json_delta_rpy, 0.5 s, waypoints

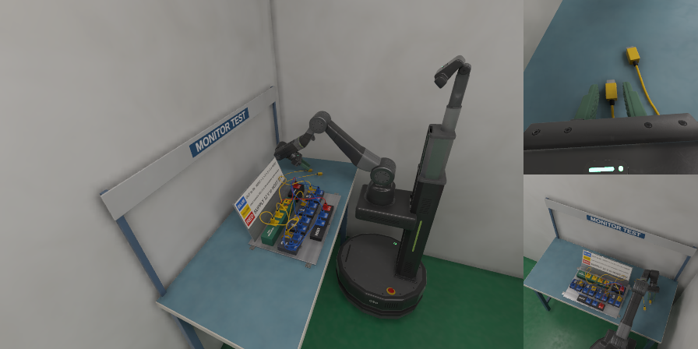R 526 -119 37, -73 -20 -65, -25 97 0, 35. Base. Camera 39 1271 920, 45 -72 -52, -88 -45 -13

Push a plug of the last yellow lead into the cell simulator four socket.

{"arm": {"position": {"x": -4.7, "y": -1.2, "z": -19.8}, "rotation": {"roll": -0.6, "pitch": 2.4, "yaw": -0.3}}, "base": {"forward": -0.1, "left": -0.1, "turn_left": 0.0}}
